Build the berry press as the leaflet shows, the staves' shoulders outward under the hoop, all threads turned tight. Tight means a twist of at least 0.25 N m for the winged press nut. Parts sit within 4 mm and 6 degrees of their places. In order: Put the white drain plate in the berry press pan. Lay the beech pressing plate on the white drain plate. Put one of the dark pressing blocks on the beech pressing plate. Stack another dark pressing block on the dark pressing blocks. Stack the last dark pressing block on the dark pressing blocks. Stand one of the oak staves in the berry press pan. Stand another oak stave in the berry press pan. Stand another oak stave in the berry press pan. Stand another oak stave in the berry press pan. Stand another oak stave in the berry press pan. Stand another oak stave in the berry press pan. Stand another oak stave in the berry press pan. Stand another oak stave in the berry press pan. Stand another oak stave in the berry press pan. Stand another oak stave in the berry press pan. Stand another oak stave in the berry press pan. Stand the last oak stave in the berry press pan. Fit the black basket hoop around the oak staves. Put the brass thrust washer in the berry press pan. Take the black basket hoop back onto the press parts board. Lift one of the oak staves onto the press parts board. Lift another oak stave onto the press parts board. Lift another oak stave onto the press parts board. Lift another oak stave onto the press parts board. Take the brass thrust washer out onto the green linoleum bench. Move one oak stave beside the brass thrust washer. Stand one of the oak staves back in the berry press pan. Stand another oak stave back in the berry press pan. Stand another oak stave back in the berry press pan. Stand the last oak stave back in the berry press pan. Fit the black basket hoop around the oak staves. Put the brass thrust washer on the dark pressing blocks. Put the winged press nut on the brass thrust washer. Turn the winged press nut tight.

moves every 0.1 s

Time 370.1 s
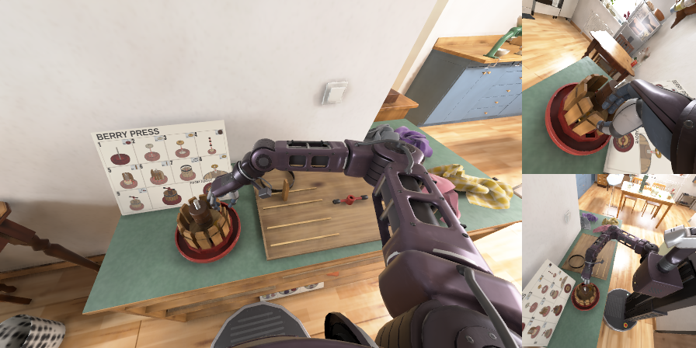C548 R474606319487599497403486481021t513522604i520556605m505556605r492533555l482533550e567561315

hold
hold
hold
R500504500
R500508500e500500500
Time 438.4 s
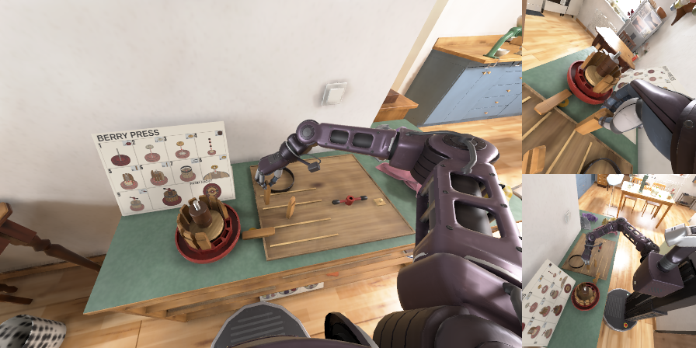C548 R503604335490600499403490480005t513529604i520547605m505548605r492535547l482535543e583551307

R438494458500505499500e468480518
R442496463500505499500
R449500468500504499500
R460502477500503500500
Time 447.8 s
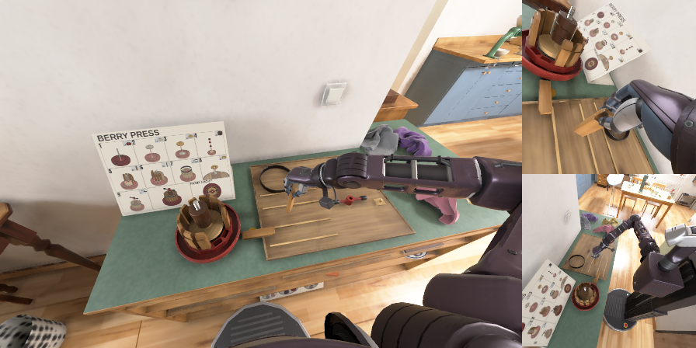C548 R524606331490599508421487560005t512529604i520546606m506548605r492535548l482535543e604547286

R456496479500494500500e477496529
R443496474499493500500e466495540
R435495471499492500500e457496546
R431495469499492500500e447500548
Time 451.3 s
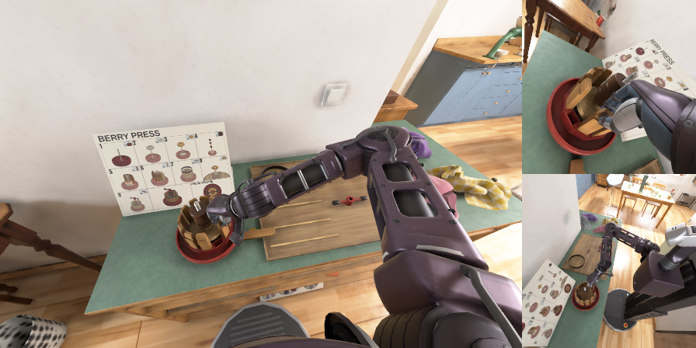C548 R472614310490599504409490540005t513529604i520547606m506548605r492536547l482535543e560555318

Rt501508498i499495499m500497499
Rt500499500i500499500m500499500
Rt500498500i500502500m500502500
Rt500496500i500506500m500504500
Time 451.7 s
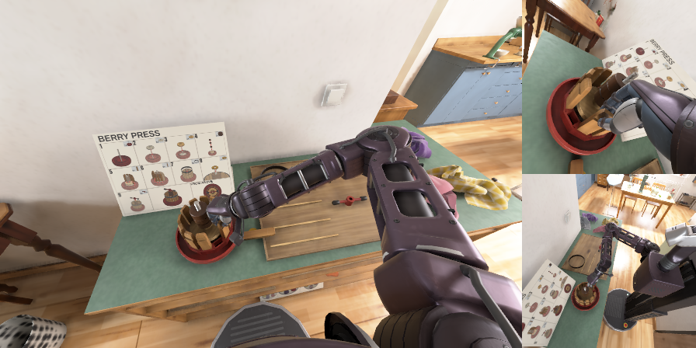C548 R472614310490599504409490540009t513527605i520548606m506549606r492536547l482535543e560555318

Rt500496499i500509499m500506499r500500501l500500501
Rt500497500i500506499m500505500r500499504l500500503
Rt500499500r500499503l500499503
Ri500499500r500499505l501498504
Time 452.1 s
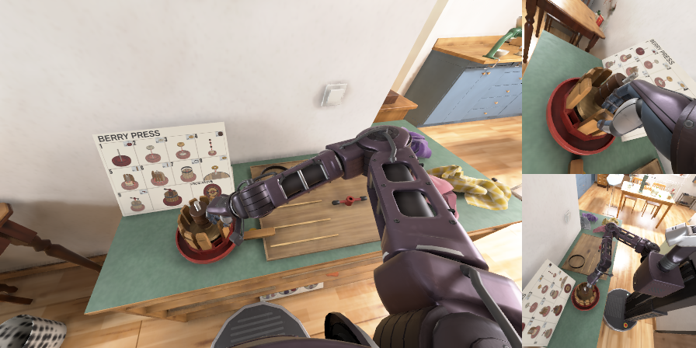C548 R472614310490599504409490540018t513524604i520555605m506554605r492535551l481534546e560555318

R500497499t500501500i500499500r500499504l500499503
R501491499r500499504
R502481498r500500502l500500501
R502470498l501499502e503473498
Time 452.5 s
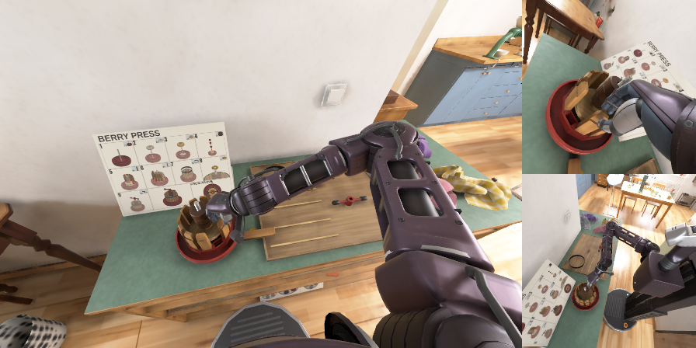C548 R473609309490599504409490540017t513525604i520554605m506555605r492534555l482533548e561552317

R503463498r500500501e506465497
R503459497e507462495
R502462498
R500473498
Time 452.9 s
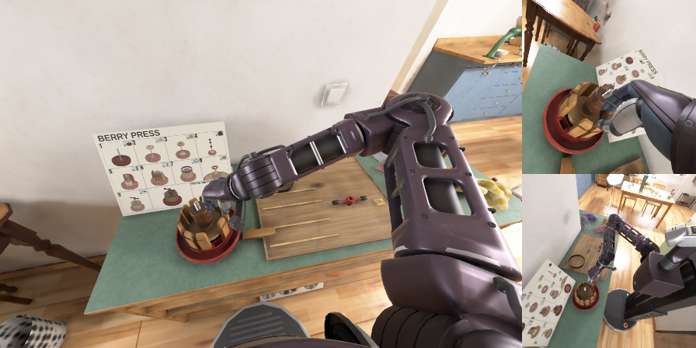C548 R474594309490599504409489540017t513525604i520554605m506555605r492534556l482532550e563539316

R499484499
R499493499
hold
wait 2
Rt500496501i500505501m499497498
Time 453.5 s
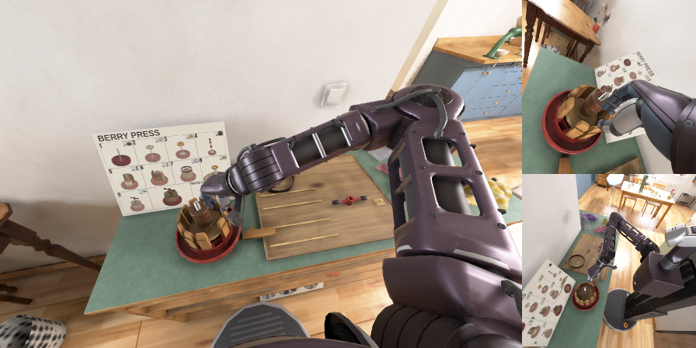C548 R474591309490599504409490540017t513525604i520554605m506555605r492534556l482532550e563535315

Rt499486502i498517502m498487488
Rt500474501i497526501m499481472
Rt500471498i494527498m500486466
Rt501478497i495519497m501495474
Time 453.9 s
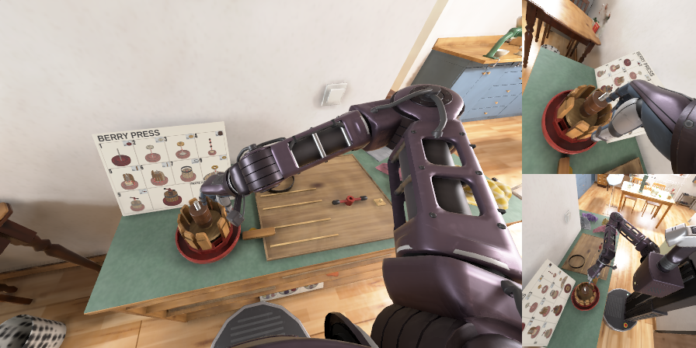C548 R474591309490599504409490540044t512501606i517580607m504536578r492534556l482532550e563535315

Ri496509497m501500487
hold
Rm500501496
hold
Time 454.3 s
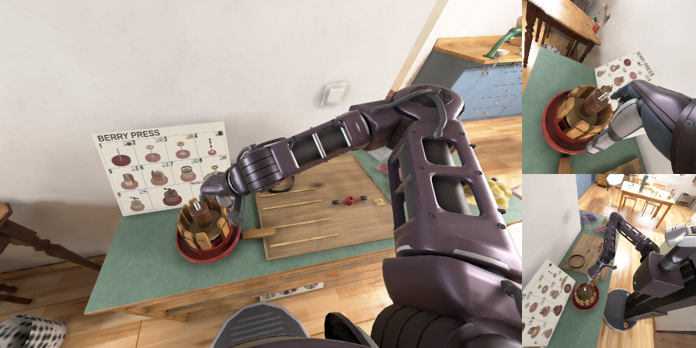C548 R474591309490599504409490540059t513490603i513586605m505536564r492534556l482532550e563535315

hold
hold
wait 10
R502502500500495500500t500514501i500490500
R505506500501489499500t500516501i500488500
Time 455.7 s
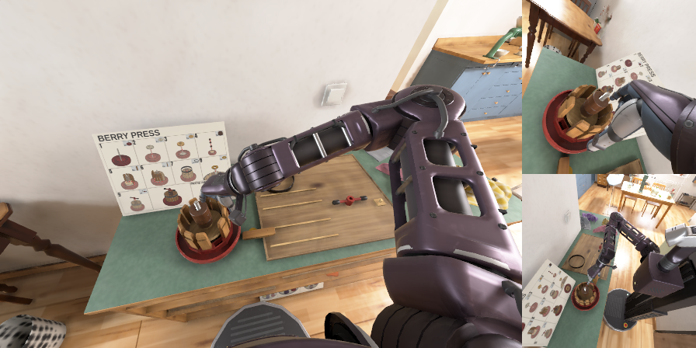C548 R475592309490599503407490537049t513497604i513580606m505537562r492534556l482532550e564536315

R511512500501479498500t500514501i500488500
R516517499502472497500t500512500i500488500
R518519500502468497500t500503500i500497500
R519519500503467498500t500507500i500493500m500500499r500500499l500500499
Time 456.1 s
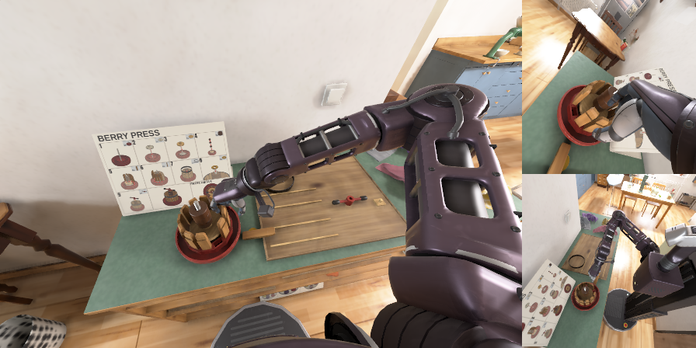C548 R481598309493600502400493501031t513509605i513569605m505537562r492534556l482532550e569534313

R519519501504465498500t500503500i500495500m500499500r499500500l500501500e514517497
R521522500504462498500m500499500e516535499
R523524499504459498500t500503500l500500501
R525525499505456499500t500503499i500496499
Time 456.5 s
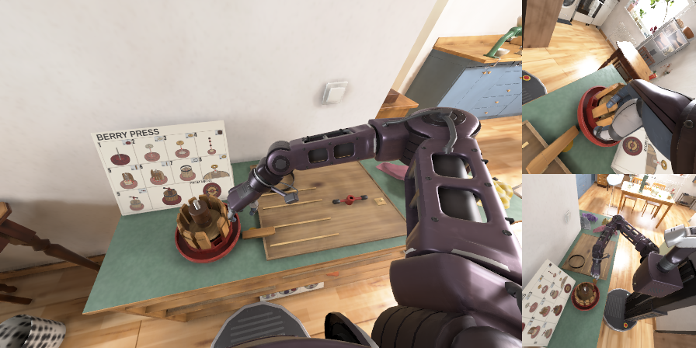C548 R489606310493600505412496452024t513513605i513564605m505536562r491534556l482533550e574543312

R525525499505455500500t500501500i500499500m500501500r501500500
R525526500505456500500t500501500e497523502
R525526500505456501500e493518503
R525526500506456502500e491509504
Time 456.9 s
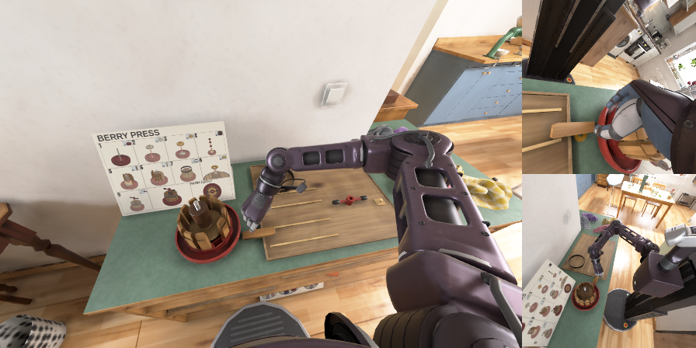C548 R499617310489599506453500412023t513515605i513563605m505537562r492534556l482533550e574554313

R525525500505457502500e491507504
R523523500505461502500e491503504
R519519500504467502500e489496505
R513514500503476501500e489494505
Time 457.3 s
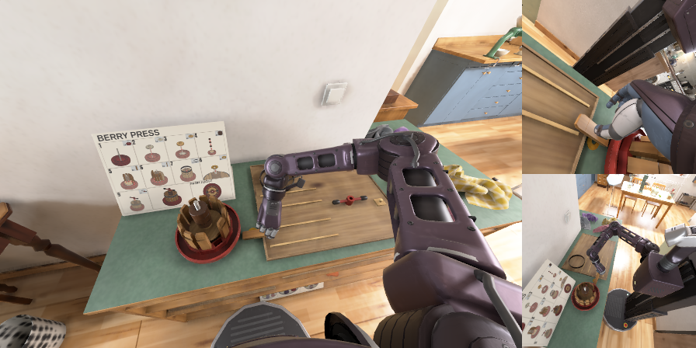C548 R508625310482598504500504400023t513515605i513563605m505537562r492534556l482533550e570555314

R508508500502484500500e494494503
R504504500
hold
R499500499500500500500
hold
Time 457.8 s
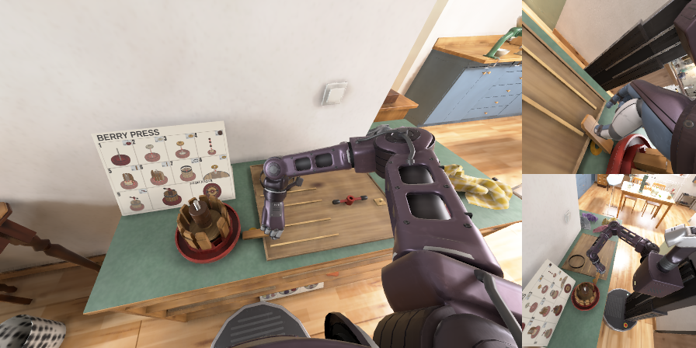C548 R509626311482598503510505401023t513515605i513563605m505537562r492534556l482533550e569554315

hold
R500503501
R500507503499500500500
R500513505
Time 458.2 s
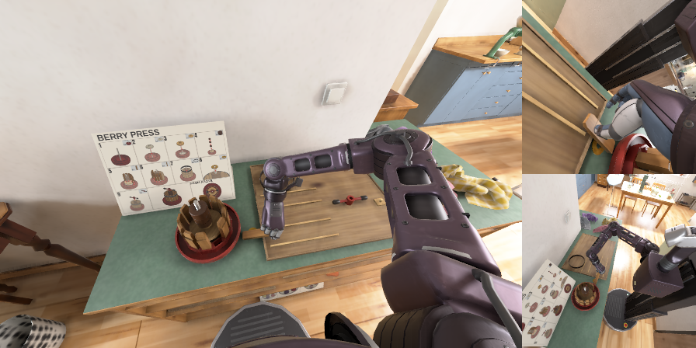C548 R510628311482598502510504401023t513515605i513563605m505537562r492534556l482533550e568555315

R500517506499501499500
R499519505
R498517503
R497512501500500500500
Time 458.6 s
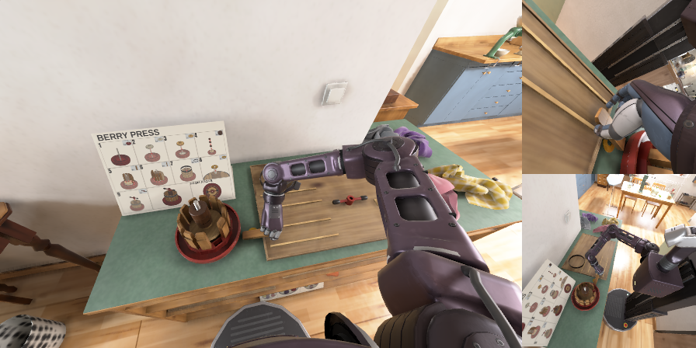C548 R509635313483598502509503400023t513515605i513563605m505537562r492534556l482533550e566559315

R498508500
hold
hold
hold
Rt500505500i500495500
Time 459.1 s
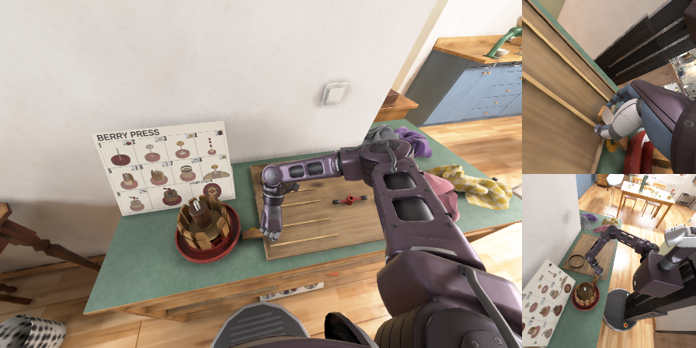C548 R509637313483598501509503400022t513515605i513563605m505537562r492534556l482533550e565561316

hold
Ri500495500
Rt499504500i499495500
Rt499504500i499495500
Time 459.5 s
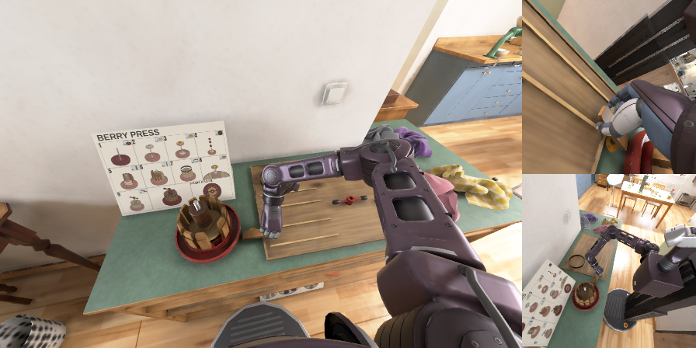C548 R509637313483598502509503400014t513520605i512557606m505537562r492534556l482533550e565561315

Rt499505500i500494500
Rt500503499i501496499l500500499
Rm500500499r500500498l500500498
R499499499t501503499m500500498
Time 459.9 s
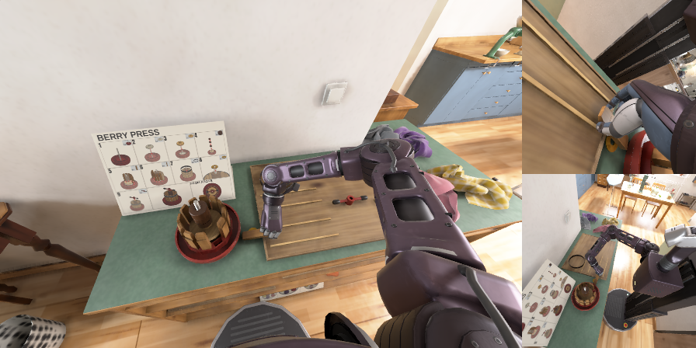C548 R509637313483598502509503400014t512520604i513556605m505537562r492534555l482533549e565561316

R498496499m500500497r500500498
R497491499r500500498l500501499
R495485499e500490501
R492479499500500501500e499483502
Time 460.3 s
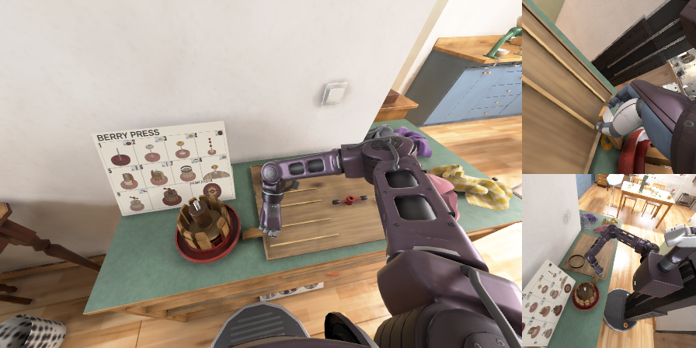C548 R508633313483598502509503400014t513520604i513556605m505537559r492534553l482534548e565559316

R488474498e493478504
R484470498499501502500e492477504
R480467497499503502500
R479465497498506504500
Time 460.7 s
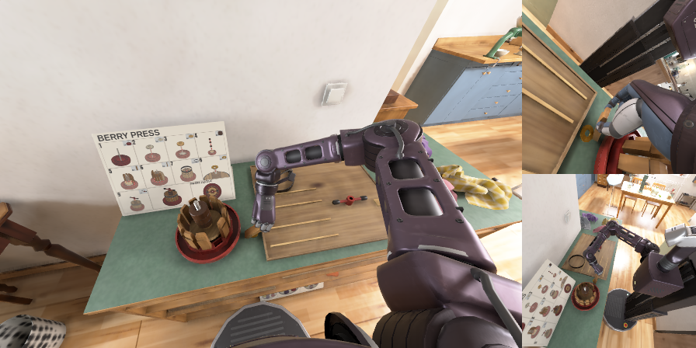C548 R502621313480598501507503400014t513520604i513556605m505537559r492534552l482534548e563551317

R480462498498511505500
R483462498499516506500e512483495
R486464497499519507500e517487493
R489470497499518506500e519491492
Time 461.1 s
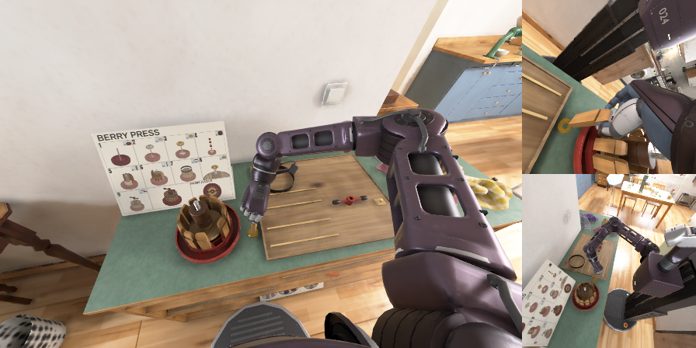C548 R495607312473596505486501401013t513520604i513556605m505537559r492534552l482534548e567545316

R492478498499514505500
R495486499500509503500
R497493499
hold
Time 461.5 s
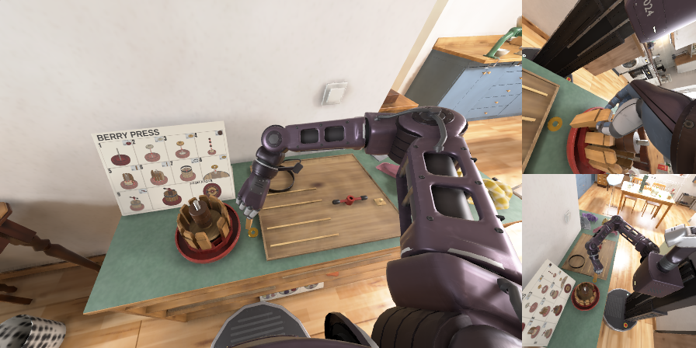C548 R494602312470595508475500403013t513521604i513555605m505537559r492534552l482534548e571543314

hold
hold
hold
Rt500503500
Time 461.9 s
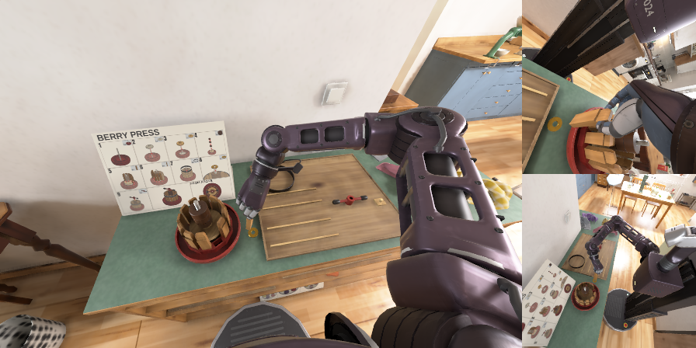C548 R494602312470595508475500403012t513522604i513555605m505537559r492534552l482534548e571543314

Re502509500
Re506521499
Rt500503499i500497499e506528499
hold
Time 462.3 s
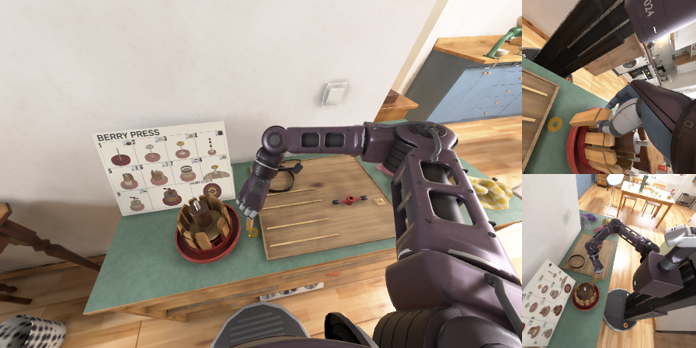C548 R494602312470595508475500403010t513523604i513554605m505537559r492534552l482534548e572549314

Ri500497500
hold
hold
hold
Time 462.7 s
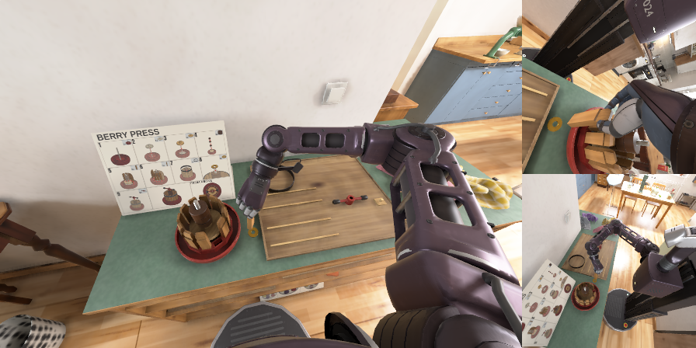C548 R494602312470595508475500403009t513523604i513554605m505537559r492534552l482534548e572551313

hold
R493499495500505500500t501507499i501493498l501500499
R485498489500511501500t501511497i502488496m500500498r499501498l500500498
R473497480501521501500t501511497r500500498
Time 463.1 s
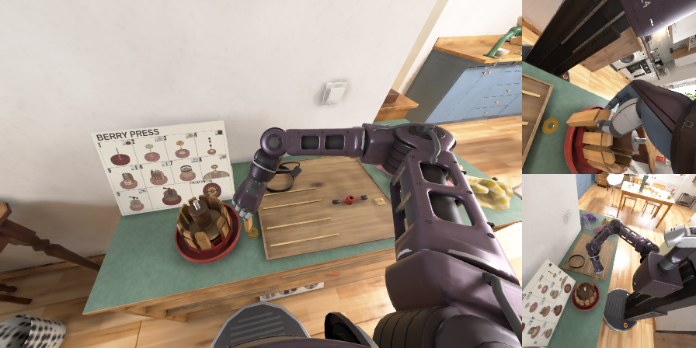C548 R490601310470595510466500406009t514524604i513553605m505537558r492534551l482534546e572551313

R464496474501529501500t501512497m500500497r500500498l500500498
R460497471501532502500r500500498l501501498e482477506
R460499472501531502500m500500498r500500498
R467502477501524502500t500512497m500500498r500501498l500501498
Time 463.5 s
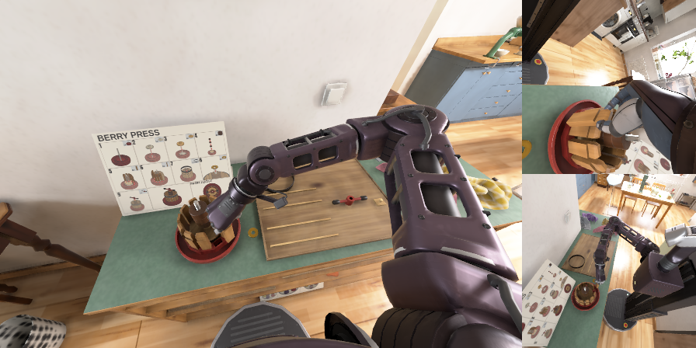C548 R476602300476594523431501427009t514523604i513553605m505537555r492534549l482535544e565544316

R475506484500517502500
R486508492500509502500
R494508497m500501498r499501499
R497505500500501501500
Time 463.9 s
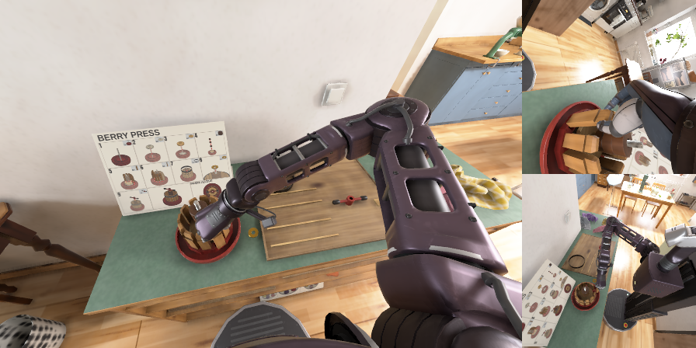C548 R471604298477594526424499435010t513523604i513553605m505538553r491535548l482535543e558541318

hold
hold
hold
hold
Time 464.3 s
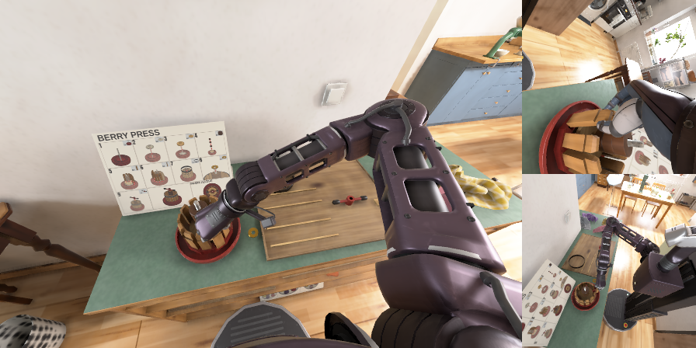C548 R471605298477594526423499436010t513523604i513554605m505538552r491536547l482535543e558542318

R498500500
R497500502500499500500
R494500504500498500500
R493500505
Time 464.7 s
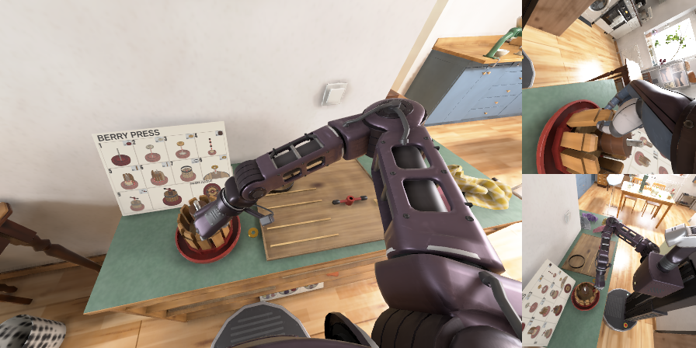C548 R470605299477594525424499434010t513523604i513554605m505538552r491536547l482535543e558542318

R493500505500498499500e493497501
R495500504t502513497e493497500
R497500502
hold
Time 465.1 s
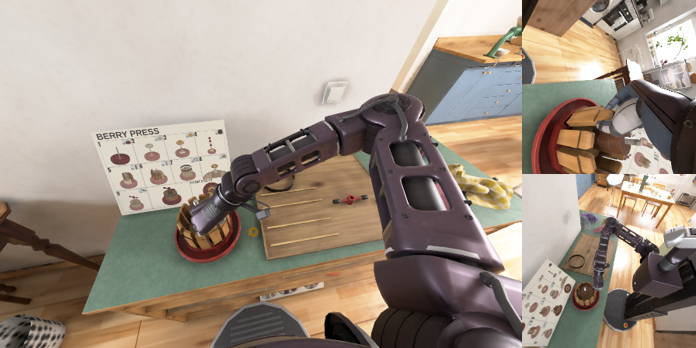C548 R468604301477594525425499433010t514523605i513554605m505538552r491536547l482535543e556540318

R499500499
hold
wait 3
R499500500
R499501501500501500500
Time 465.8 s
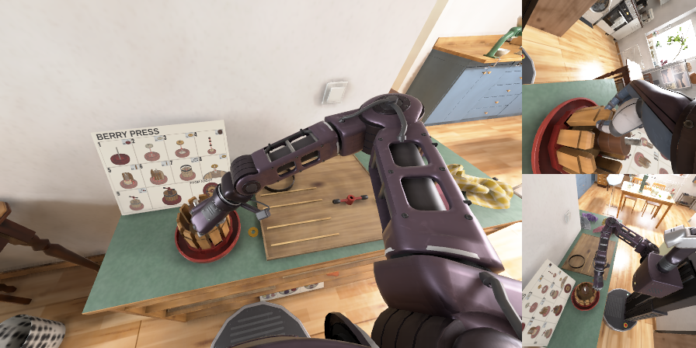C548 R468604301477594525425499433010t514523605i513554605m505538552r491536547l482535543e555540318

R499503501
R499505500
R499505499
R499505499
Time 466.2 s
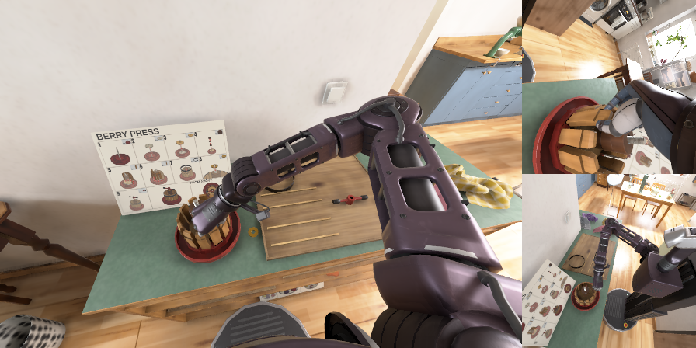C548 R468606301477594525425499434010t514523605i513554605m505538552r491536547l482535543e555541318

R499505500
R498506500499500499500
R498505500
R498505501498500498500
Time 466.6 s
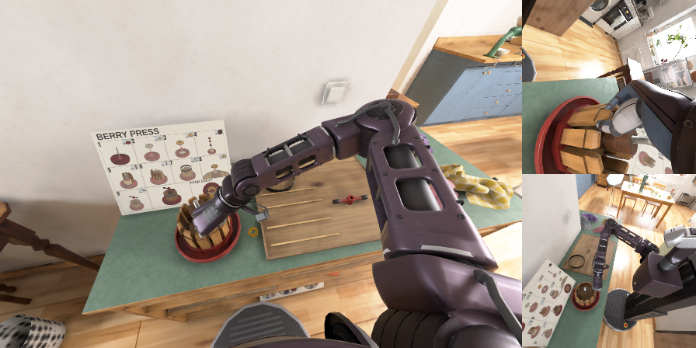C548 R468608301478595524425499434010t514523605i513554605m505538552r491536547l482535543e555543319

R498505501
R497505501498500499500
R498503500499500499500
hold
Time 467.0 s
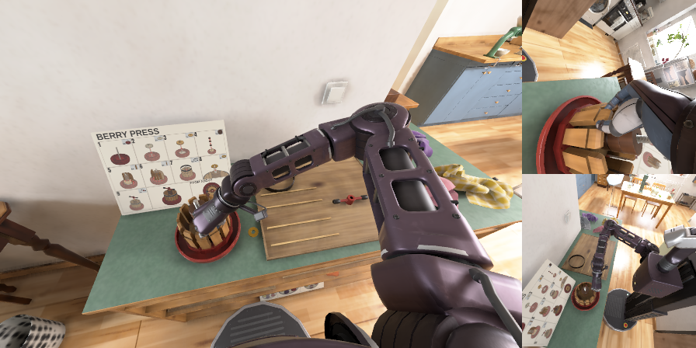C548 R468610302479595522425499434011t514523605i513554605m505538552r491536547l482535543e554544319

hold
Rt500510497i501490497
Rt500504499i500496499
R499500499t500499500i500501500
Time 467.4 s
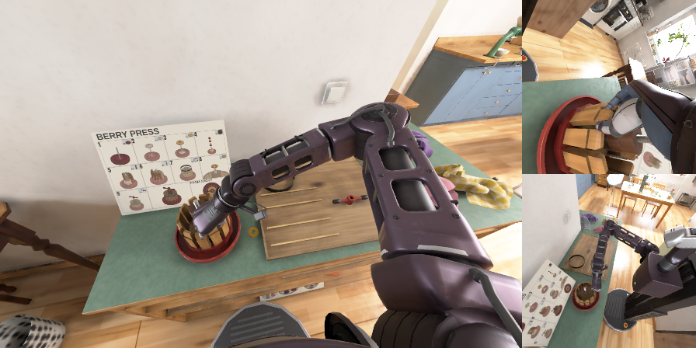C548 R468610302480595522425499434013t514521605i513555605m505538552r491536547l482535543e554544319

Rt500498500i500503500
Rt500496500i500504500
Ri500504500m500499504r500500501l500499501
Rt499498500m500498506r500499505l500498505
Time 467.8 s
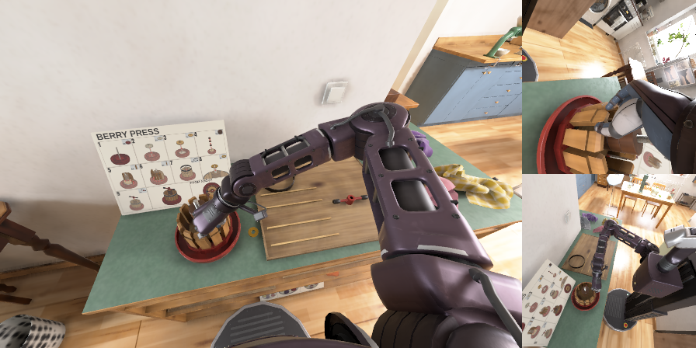C548 R468610302480595522425499434018t514518605i513560605m505537554r491535548l482534544e553544319

Rm500499506r500500504l500499504
R499499499m500500505r500499502
R499494499m500500504r500500502l501500501
R499489499t499500499i500502500m500500502l501500501
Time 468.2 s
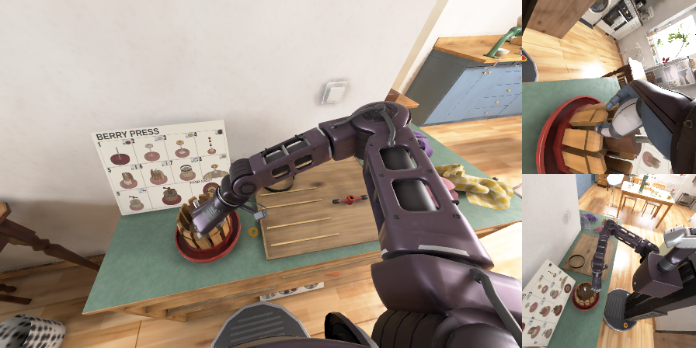C548 R468608302480595522425499434018t513518605i513561605m505536561r491535552l482533547e554544319

R499483499i500501500m500500502r500500503l500500501
R499480499i500499500l500500501
R499480499i500499500l500500501e502486498
R499484498
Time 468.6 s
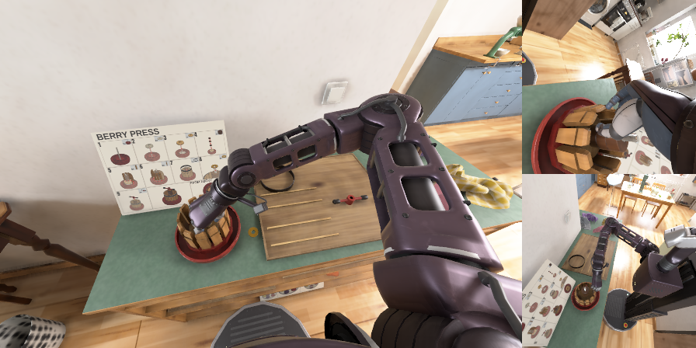C548 R468602302480595522425499434018t513518604i513561605m505536562r491534554l482533549e555540318

R499490499t500500501r500499501l500500501
hold
Rl501500501
R499500499
hold
Rt500499500i500501500
